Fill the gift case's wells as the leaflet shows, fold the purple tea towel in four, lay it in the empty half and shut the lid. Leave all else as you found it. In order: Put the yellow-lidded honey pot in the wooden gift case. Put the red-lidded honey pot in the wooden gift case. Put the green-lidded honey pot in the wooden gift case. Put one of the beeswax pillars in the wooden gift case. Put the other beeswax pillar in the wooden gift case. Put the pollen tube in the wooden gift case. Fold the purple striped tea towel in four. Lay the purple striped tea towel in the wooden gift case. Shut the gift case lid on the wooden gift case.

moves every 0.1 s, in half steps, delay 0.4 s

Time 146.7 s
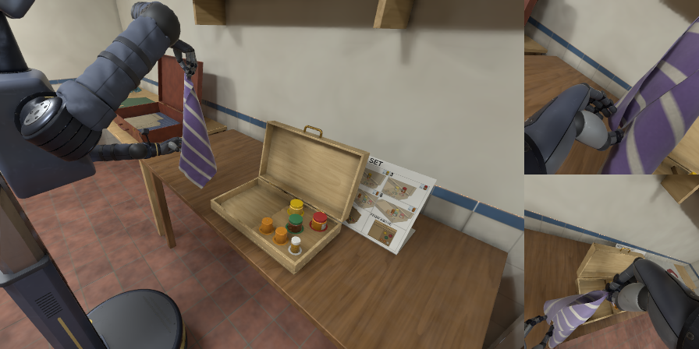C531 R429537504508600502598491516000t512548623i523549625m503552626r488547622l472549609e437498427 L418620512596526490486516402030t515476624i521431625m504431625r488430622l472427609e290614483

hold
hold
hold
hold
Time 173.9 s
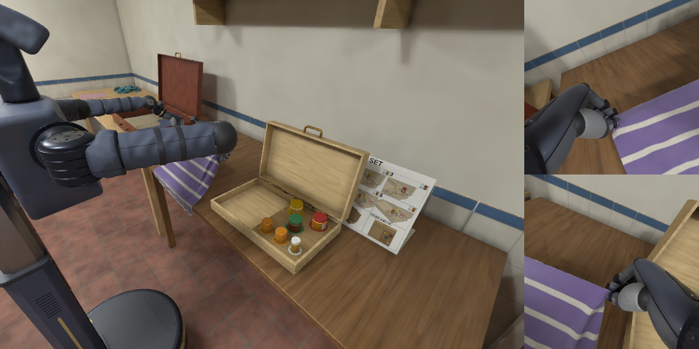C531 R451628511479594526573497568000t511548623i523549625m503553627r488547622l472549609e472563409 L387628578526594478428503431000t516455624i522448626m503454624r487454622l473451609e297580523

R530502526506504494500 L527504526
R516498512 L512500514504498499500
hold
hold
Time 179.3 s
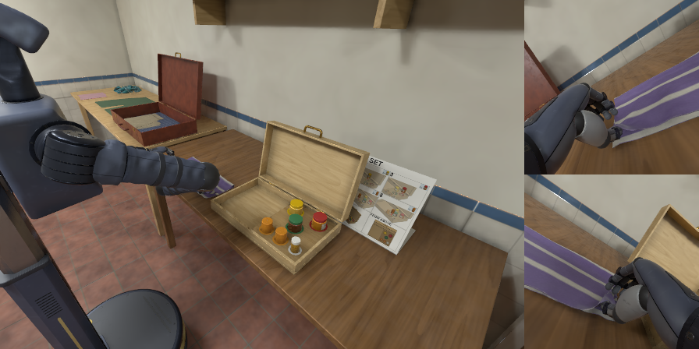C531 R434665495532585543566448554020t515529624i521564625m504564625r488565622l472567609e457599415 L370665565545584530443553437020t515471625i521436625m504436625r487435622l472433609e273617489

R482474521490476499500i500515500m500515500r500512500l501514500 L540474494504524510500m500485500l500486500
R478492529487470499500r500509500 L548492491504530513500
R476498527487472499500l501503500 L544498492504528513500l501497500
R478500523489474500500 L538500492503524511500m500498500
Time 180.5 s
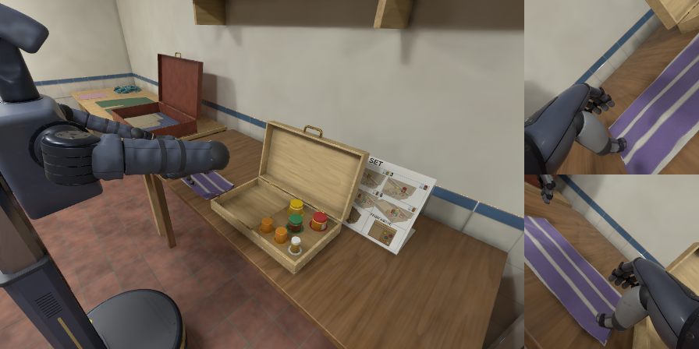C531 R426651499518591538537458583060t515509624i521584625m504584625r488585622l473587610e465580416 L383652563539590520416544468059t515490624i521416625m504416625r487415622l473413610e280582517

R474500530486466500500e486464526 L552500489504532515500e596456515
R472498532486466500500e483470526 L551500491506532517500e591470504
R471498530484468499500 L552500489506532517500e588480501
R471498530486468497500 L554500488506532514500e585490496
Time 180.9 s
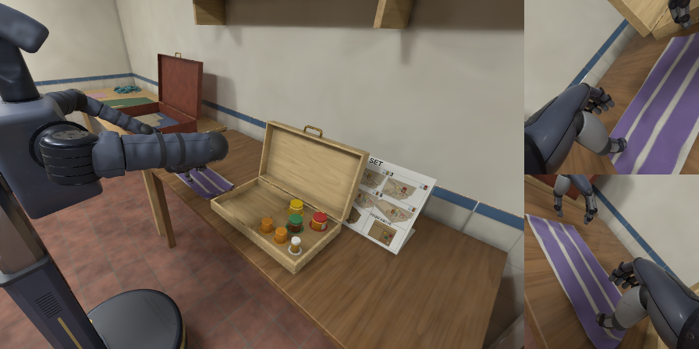C531 R420651505511594532518466593060t515509624i521584625m504584625r488585622l473587610e464574420 L393652561535593516408536488059t515490625i521416625m504416625r487415622l473413610e297569525

R472498532487468499500 L554498488506532514500e585494490
R472500532486466500500 L555498489506532514500e585502485
R471498530486466500500 L556500488506532514500e580516480
R471496533487468499500 L554500488504530515500e573526476
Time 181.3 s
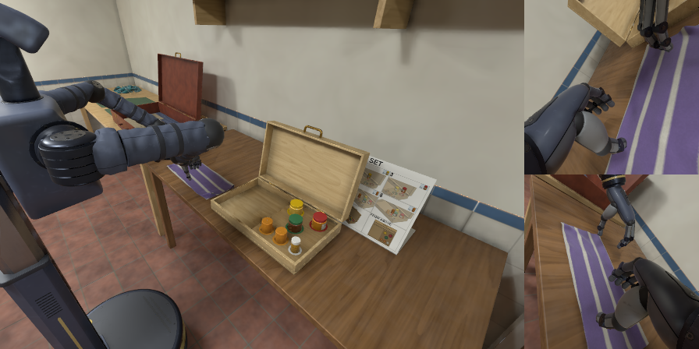C531 R414652511505597523493478597060t515509624i521584625m504584625r488585622l473587610e459566427 L404652559526596512404525513059t515490625i521416625m504416625r487415622l473413610e317561527

R474494530493476502500 L539500491504524513500
R482494519496484501500e456486522 L527500493504516507500
R490500507493488499500e472498515 L521500493503512506500
R493504507491488497500e480510512 L523500494501512504500
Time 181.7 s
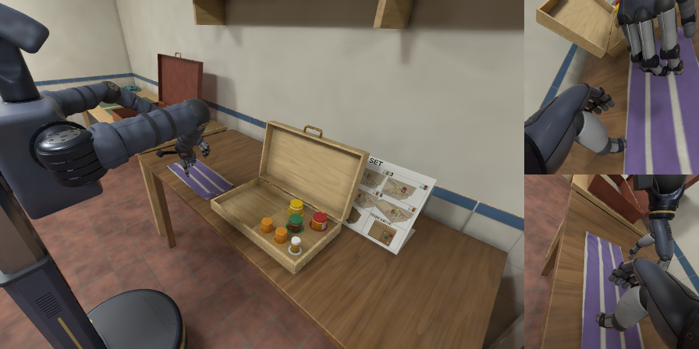C531 R407652518501599513467488594060t515509624i521584625m504584625r488585622l473587610e446554438 L416652556519598510409514538059t515490625i521416625m504416625r487415622l473413610e336562524

R490504510493488499500e487514507 L521502495501512504500
R493514518494486500500e492536509 L518514490503514506500e531538480
R498534528493484502500e490566510 L515534481503516508500e532554470
R503542525494488500500e492574506 L504542482502512507500e521548476
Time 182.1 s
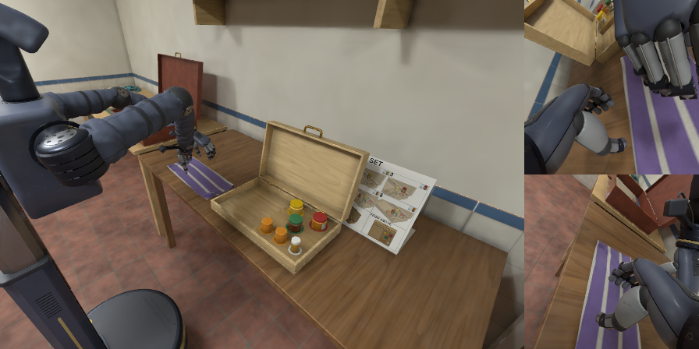C531 R403651522500600507453494588060t515509624i521584625m504584625r488585622l473587610e434549445 L423652555513599510414506551059t515490625i521416625m504416625r487415622l473413610e347567520

R509534517e497558500 L497534486e501526493
R509520508e501534499 L493520493e492510503
Le494504503
L499500499
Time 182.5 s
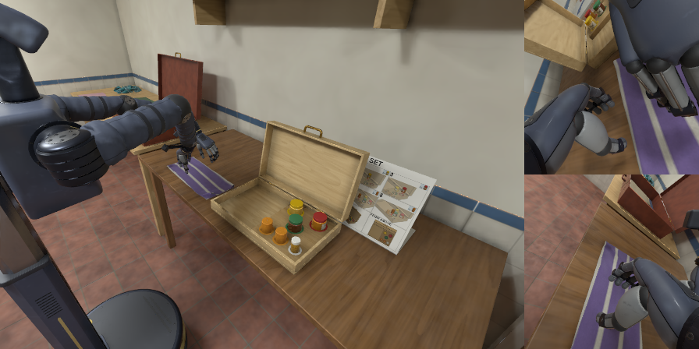C531 R402655526500600501444499583060t515509624i521584625m504584625r488585622l473587610e431558447 L427655552509599511420501561059t515490625i521416625m504416625r487415622l473413610e354576514

hold
hold
hold
R497518497 L494516494
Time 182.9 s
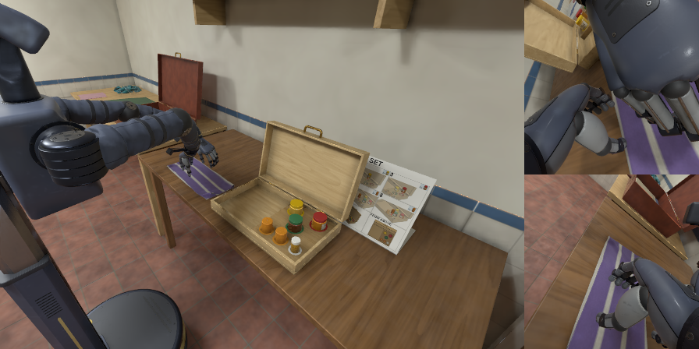C531 R403660529500600500442500582060t515509624i521584625m504584625r488585622l473587610e431566447 L426660550508599511422500562059t515490625i521416625m504416625r487415622l473413610e354579514

R496534496e499536499 L491532489
R496538496e500544494 L491536489e487526499
R500532497499500499500e501538493 L494532492501502499500
R500526497 L496526496
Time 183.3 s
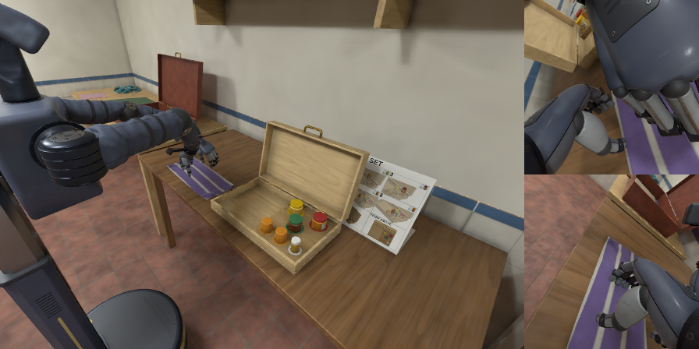C531 R403660529500600500442500582060t515509624i521584625m504584625r488585622l473587610e431566447 L426661550508599511422500562059t515490625i521416625m504416625r487415622l473413610e354579514

R499518499 L497518497500500500500
R499508499 L499508499
hold
hold
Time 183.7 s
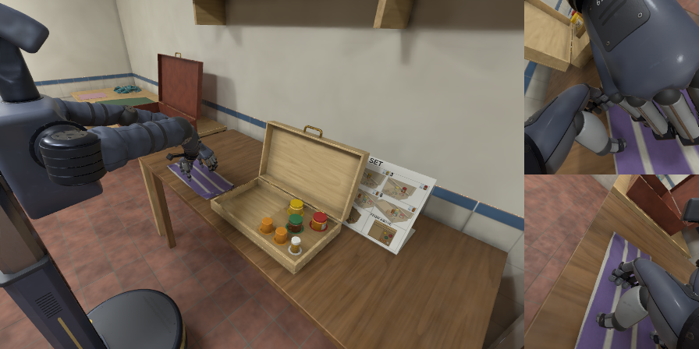C531 R403668528500600500442500582060t515509624i521584625m504584625r488585622l473587610e431574446 L424668548509599511422500563059t515490625i521416625m504416625r487415622l473413610e352584513

Rt500506500i500496500m500496500r500496500l500497500 Lt500496500i500505500m500504500r500504500l500503500
R500504500t500507500i500495500m500495500r500495500 L500504500t500495500m500505500r500505500
R500506500i500495500m500495500r500495500l500497499 Li500505500m500505500r500505500l500503499
Rt500505500i500495500m500495500r500495500l500497499 L499506501t500496500i501505500m500505500r500505500l500503499
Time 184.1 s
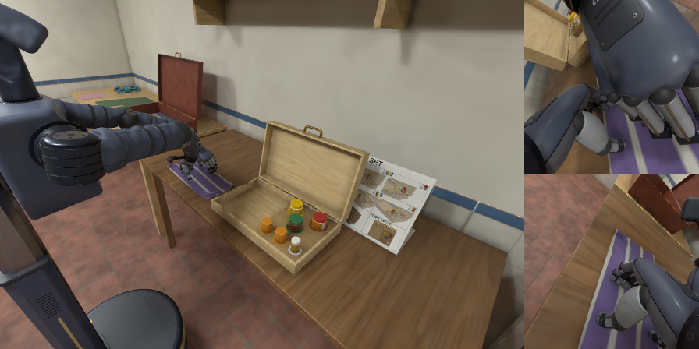C531 R403670528501600500442500582060t515509624i521584625m504584625r488585622l473587610e430577446 L424670548509599511422500563059t515490625i521416625m504416625r487415622l473413610e353587512

Rt500504500i500495500m500495500r500495500l500496500 L500506503t500496500i501505500m500505500r500505500l500504500
Rt500504500i500495500m500495500r500495500l500494500 Lm500505500r500505500l500506500
Rt500504500i500495500m500495500r500494500l500494500 Lt500496500i500505500m500505500r500506500l500506500
Rt500504500i500495500m500495500r500494500l500495500 L497508503t500496500i500505500m500505500r500506500
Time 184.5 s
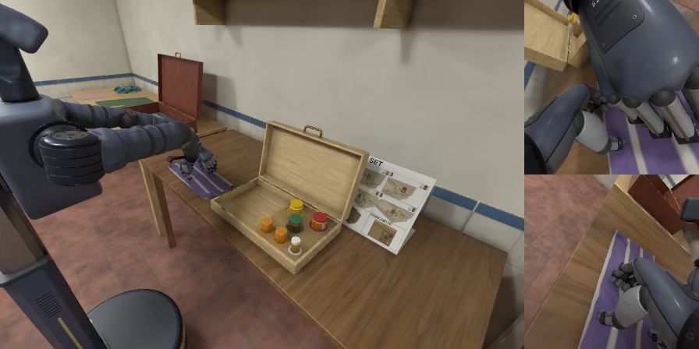C531 R403670528500600500442500582051t515514624i521580625m504580625r488580622l473583609e430577446 L424670547509599511422500563051t515486625i520420625m504421625r487420622l473417609e353587512

Rt500504500i500495500m500495500r500494500l500495500 Lt500495500m500505500r500506500l500505500
Rt500504500i500495500m500495500r500494500l500495500 Lt500495500i500504500m500505500r500506500l500505500
Rt500504500i500495500m500495500r500494500l500495500 Lt500495500i500504500m500505500r500506500l500505500
Rt500505500i501495500m500495500r500494500l500495500 Lt500495500i500504500m500505500r500506500l500505500
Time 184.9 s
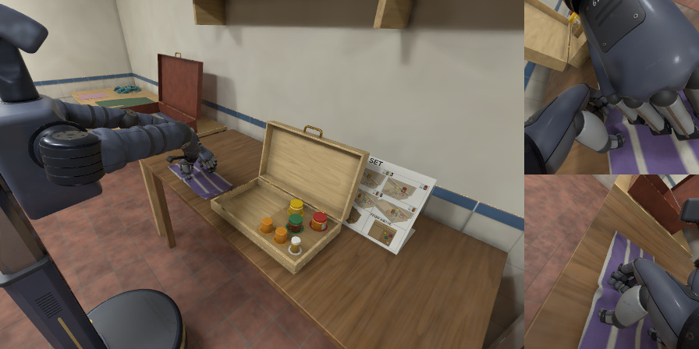C531 R403670528500600500442500582043t515517624i521575625m504574625r488573622l473576609e430577446 L424670547509599511422501563043t515483625i521423625m504427625r487427622l473424609e354587511

Rt500505500i501495500m500495500r500494500l500495500 Lt500494500i500504500m500505500r500506500l500505500
Rt500505500i500495500m500495500r500494500l500495500 Lt499494499i500504500m500505500r500506500l500505500
Rt500505500i500494500m500495500r500494500l500495500 Lt499494499i500504500m500505500r500506500l500505500
Rt500506500i500494500m500495500r500494500l500495500 L499506501t499494500i500504500m500505500r500506500l500505500
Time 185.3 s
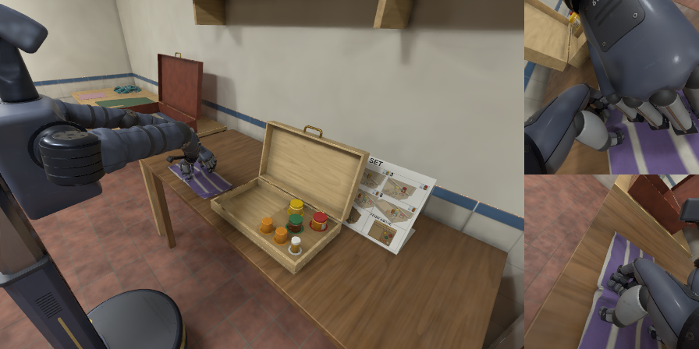C531 R403670528501600500442500582035t515520624i520571625m504568625r488565622l472570609e430577446 L424670548509599511422501563034t515478625i521425625m504433625r487435622l473429609e354588511

Rt500506500i500494500m500495500r500494499l500495500 Li500504500m500505500r500506500l500505500
Rt500507500i500494500m500495500r500494499l500495500 L497508503t500496500i500504500m500505500r500506500l500505500
Rt500507500i500493500m500495500r500494500l500495500 Lt500494500i500504500m500506500r500506499l500505500
Rt500507500i500493500m500494500l500495500 Li500504500m500506499r500506499l500505500
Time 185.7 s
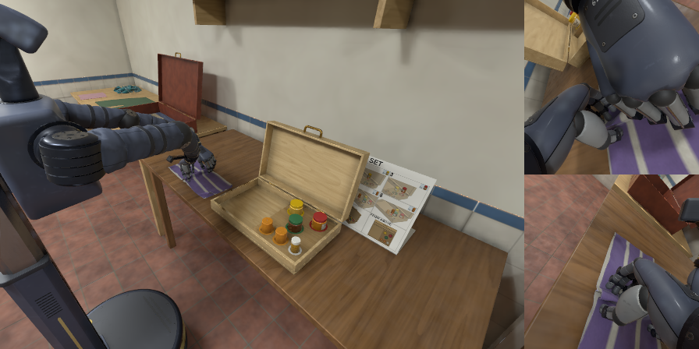C531 R403670528501600500442500582025t515524625i521565626m504562625r488558622l472564609e430577446 L424670547509599511422501563023t515472624i521428625m504439625r487442622l472436609e354587511

Rt500508499i500492499m500494499r500495500l500495500 Lt500494499i500504500m500506499l500505500
Rt501508500i500491499m500494500l500495500 Lt500493499i500505500m500506499l500505500
R500506497t501509499i500491498m500494499l500495500 Lt499493499m500506499l500505500
Rt501503499i500492498m500494499l501495500 Lt499498499i501505500m500506499l501505500
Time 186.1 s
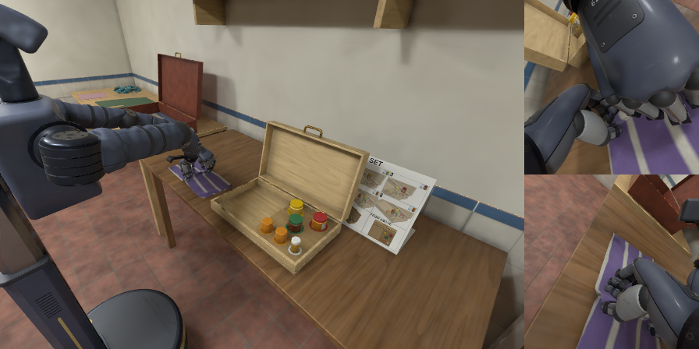C531 R403670528501600500442500582013t515530625i521559626m504556626r488551622l472558609e430577446 L424670547509599511422501563014t515467625i521432625m504445626r487450622l472442609e354587511

R499508499t502517495i499490497m500495498 L497508506i501506500m500502499
Rt504529489i498485494m501492496 Li500507500
Rt505539483i498481491m501490494 L497508503i500507499
L497508503t501486496i499507497m500505498r500498500l500498500
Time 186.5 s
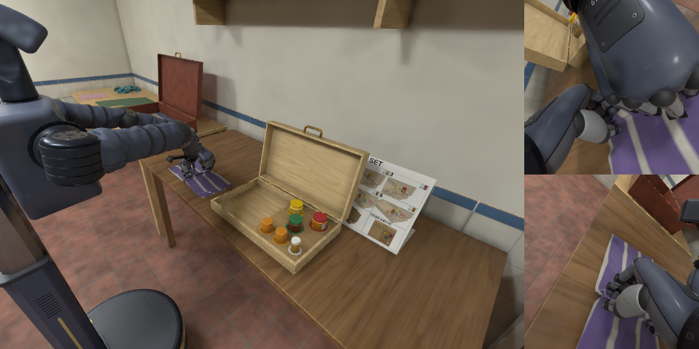C531 R403669528501600500442500582004t514533626i521552626m504551626r487548622l472551609e430577446 L424670547509599511422501563009t515465625i520434626m504449626r487453621l472448609e354587511

Rm502489494 Lt502474490i499512495m501508496
R500506500t506537483i499481491 Lt504466484i499516493m501511494
Lt503469485
Rm501488494 Lm502511495
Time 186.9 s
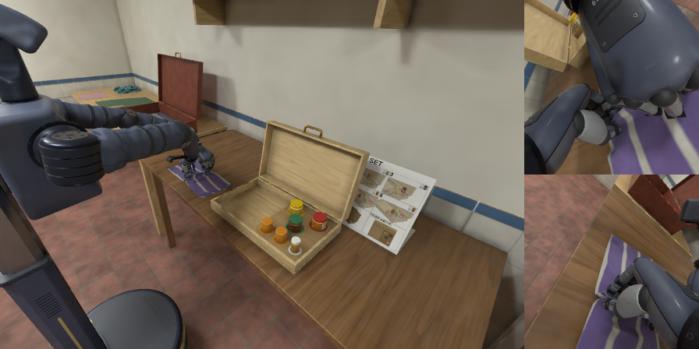C531 R403669528501600500442500582001t513533625i519549625m503551626r487547622l473549609e430576446 L425670547509599511422501563007t515467625i521438626m504450626r487453621l473451609e354587511

hold
hold
hold
hold
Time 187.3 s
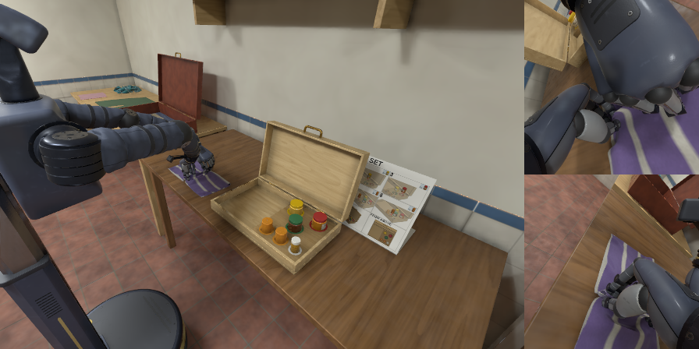C531 R403669528501600500442501582001t515535625i521551626m505551626r487548622l473549609e430576446 L424670548509599511422500563000t517459623i520443624m502451625r487451621l473449609e354587512

R497490500 L497488500
R499476501e514484497 L496472499
R501468501e521482493 L497466500
R501470499 L499470496
R503482500 L500480497
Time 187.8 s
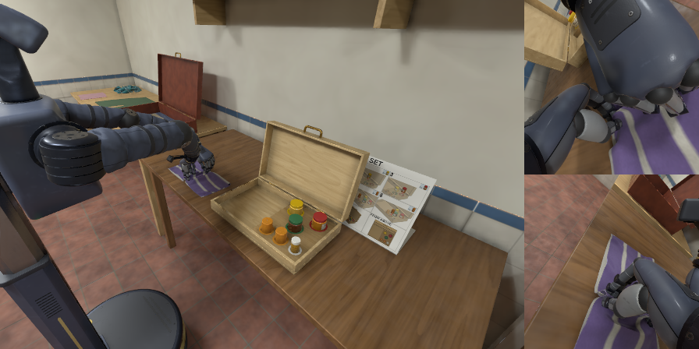C531 R403669528501600500442500582001t515535625i521551626m505551627r487548622l473549609e430576446 L424670548509599511422500563000t520459623i521444624m508450627r487451621l473449609e354587512

R500494500
hold
hold
hold
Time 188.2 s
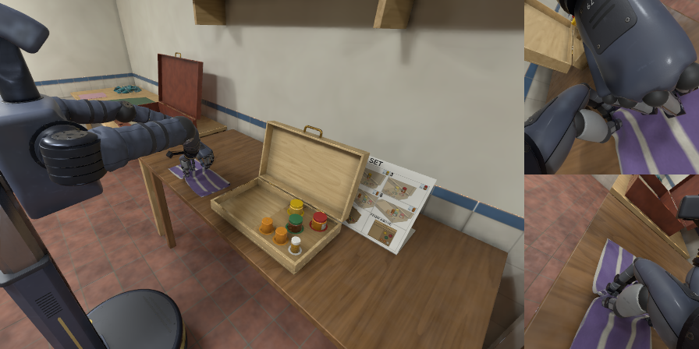C531 R403663528501600500442501582001t515535625i521551626m505551627r487547622l473549609e433572445 L424664547509599511422500563000t520459623i521444624m508450627r487451621l473449609e349579517

hold
hold
hold
hold
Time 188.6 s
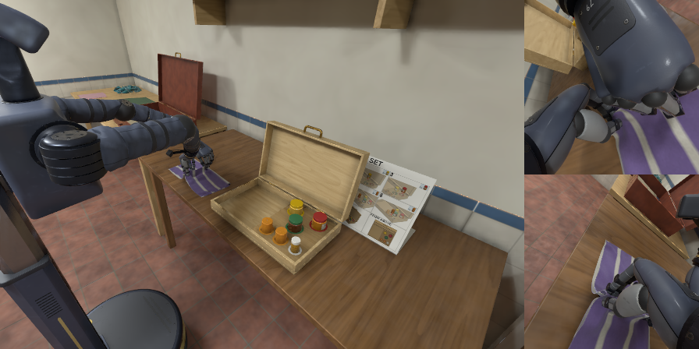C531 R403663528501600500442501582001t515535625i521551626m505551627r487547622l473549609e433571445 L424663547509599511422500563000t520459623i521444624m508450627r487451621l473449609e348578517

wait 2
R500480500500496500500 L499480499500496500500
R499460499500494500500e520480491 L499458499500494500500
R499446496501492501500e530480490 L497444497500492500500
R497440492499490501500e531474485 L493440493500490500500e461446520
R494436486500488500500e531470485 L489434489500488500500e452440521
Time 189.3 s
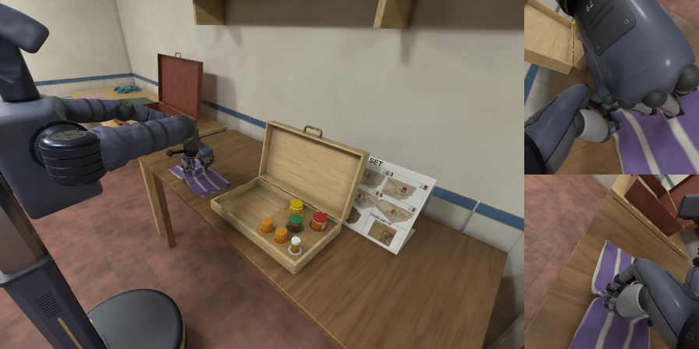C531 R403663528501600500442501582001t515535625i521551626m505551627r487547622l473549609e433571445 L424663547509599511422500563000t520459623i521444624m508450627r487451621l473449609e348578517

R490438479500486500500e535470481 L481432485500486500500e449434521
R485436469500484500500e536472477 L471432478500486500500e441432515
R481434462499484501500e535466475 L467430471500484500500e439432511
R480436458499484501500 L463432467499482501500e431438505
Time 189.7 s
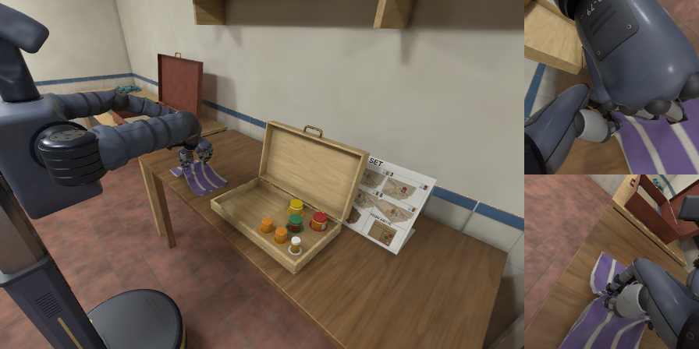C531 R403652527500600500437500578001t515535625i521551626m505551627r487547622l473549609e439566443 L423652547508599512418500558000t520459623i521444624m508450627r487451621l473449609e342567522

R478438454500482500500 L461432465497482500500e431448502
R475438454500482500500 L458434465499484499500e432454498
R477440455499482501500 L458434465500484500500e433458494
R478442456499484501500 L461436468499482501500m497512493e439462491
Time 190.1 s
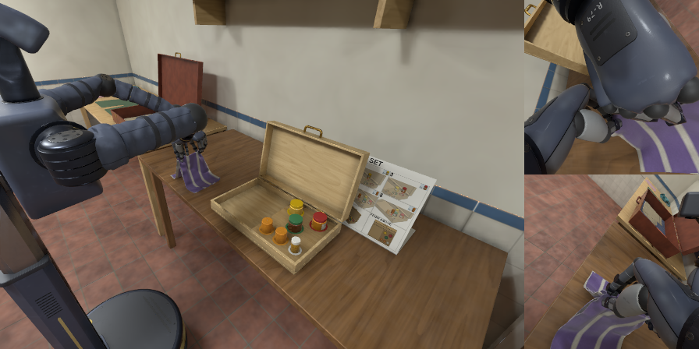C531 R400637521500600500429500570001t515535625i521551626m505551627r487547622l473549609e446559438 L417637542507599513412500548000t520459623i521444624m508450627r487451621l473449609e329552525

R481444459499484501500 L467440471499484501500e450462488
R484458468499488501500 L474456475499488501500
R490472479500492500500 L483472483499492501500
R496488490 L493486493
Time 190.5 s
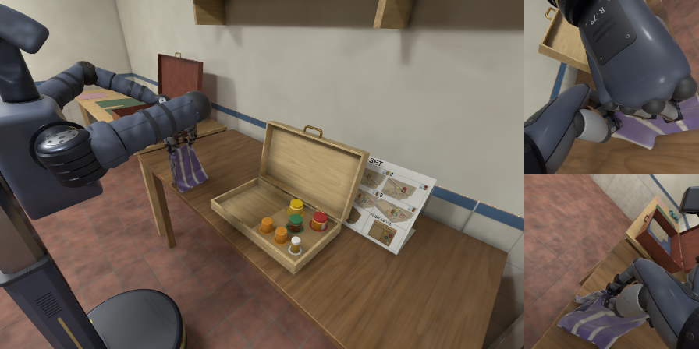C531 R395624511500600500420500560001t516535625i521551626m505551627r488547622l473549609e451549433 L408622534506599514407500536000t520459623i521444624m508450627r487451621l473449609e313541525

R499498499499498501500
hold
hold
hold
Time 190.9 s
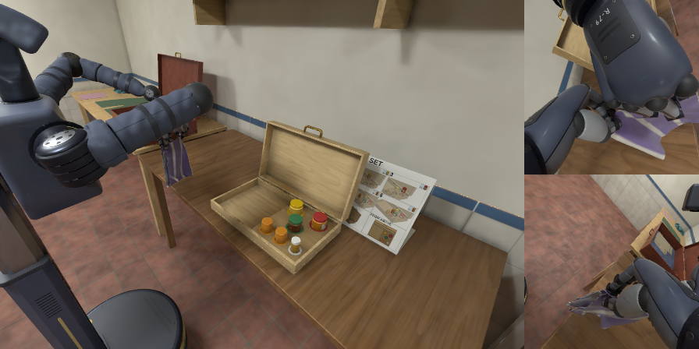C531 R391614504500600501415500552001t516535625i521551626m505551627r488547622l473549609e454542430 L402612529504599514404500527000t520459623i520444624m506450626r487451621l473449609e305534522

hold
hold
hold
hold
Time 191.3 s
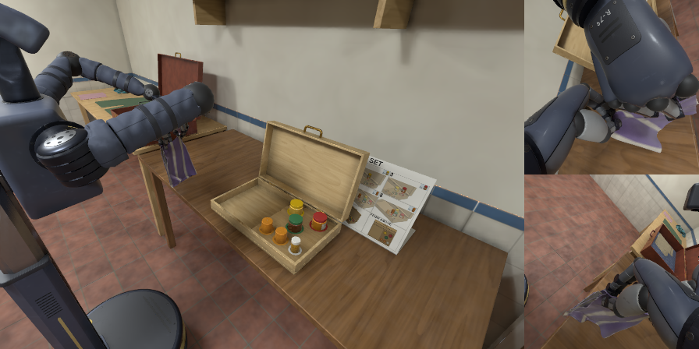C531 R391614504499600500414499551001t516535625i521551626m505551627r488547622l473549609e454543430 L402611529504599513404500527000t520459623i520444624m506450626r487451621l473449609e305533522

hold
hold
hold
hold
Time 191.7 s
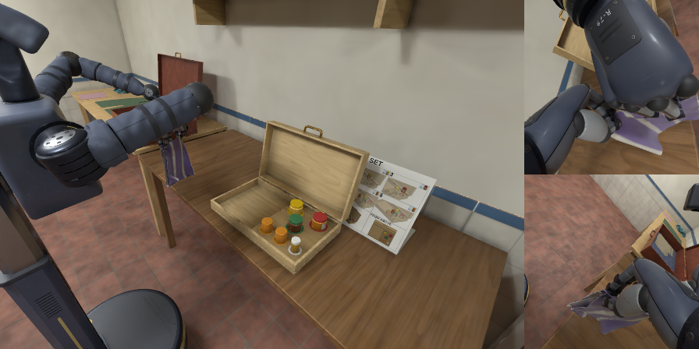C531 R391614503499600500414499551001t516535625i521551626m505551627r488547622l473549609e454543430 L402611529504599513404500527000t520459623i520444624m506450626r487451621l473449609e305533522

hold
hold
hold
hold
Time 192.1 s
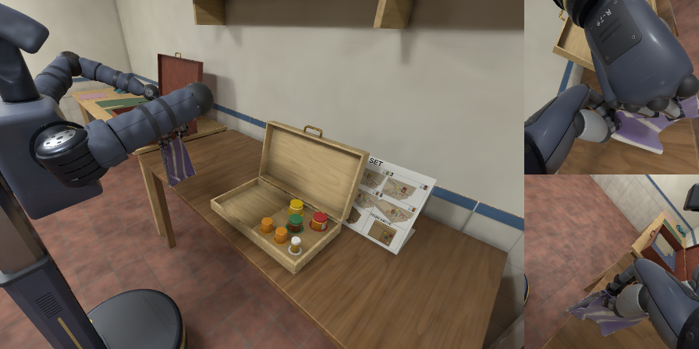C531 R391614503499600500414499551001t516535625i521551626m505551627r488547622l473549609e454543430 L402611529504599513404500527000t520459623i520444624m506450626r487451621l473449609e305533522

hold
hold
hold
hold
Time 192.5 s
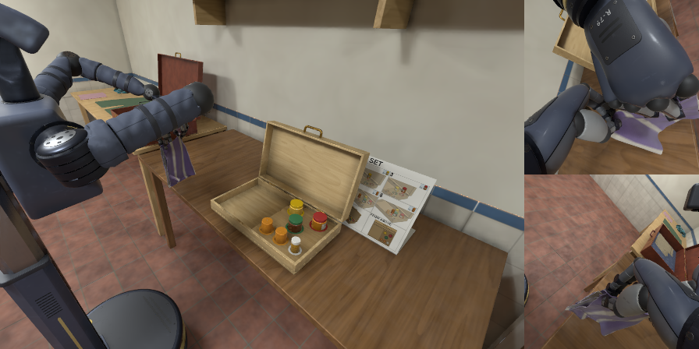C531 R391614504499600500414499551001t516535625i521551626m505551627r488547622l473549609e454543430 L402611529504599513404500527000t520459623i520444624m506450626r487451621l473449609e305533522

hold
hold
hold
hold
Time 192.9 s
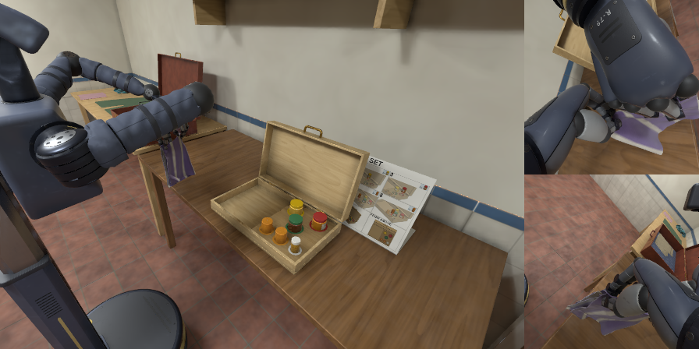C531 R391614504499600500414499551001t516535625i521551626m505551627r488547622l473549609e454543430 L402611529504599513404500527000t520459623i520444624m506450626r487451621l473449609e305533522

hold
hold
hold
hold
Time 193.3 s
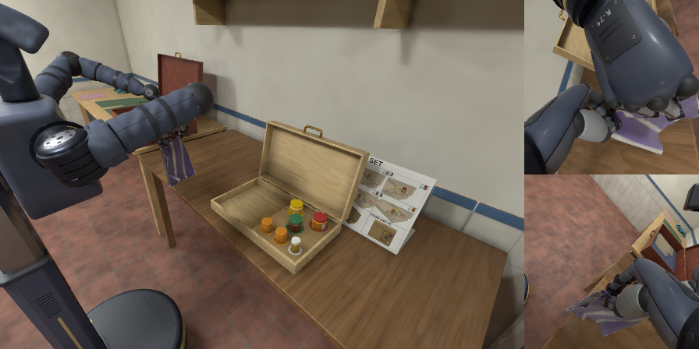C531 R391614503499600500414499551001t516535625i521551626m505551627r488547622l473549609e454543430 L402611529504599513404500527000t520459623i520444624m506450626r487451621l473449609e305533522

hold
hold
hold
hold
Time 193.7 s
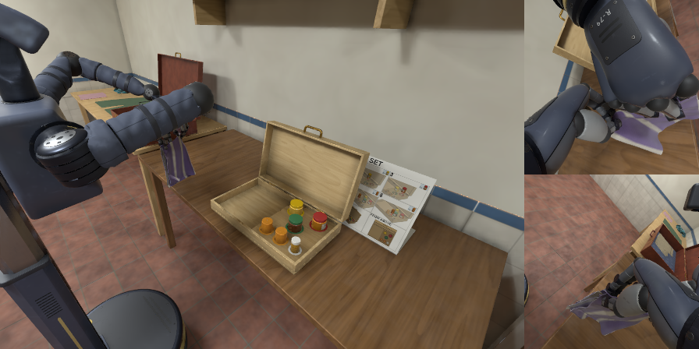C531 R391614504499600500414499551001t516535625i521551626m505551627r488547622l473549609e454543430 L402611529504599513404500527000t520459623i520444624m506450626r487451621l473449609e305533522

B501500498
B505500489
B512500473
R506500500 B519499456
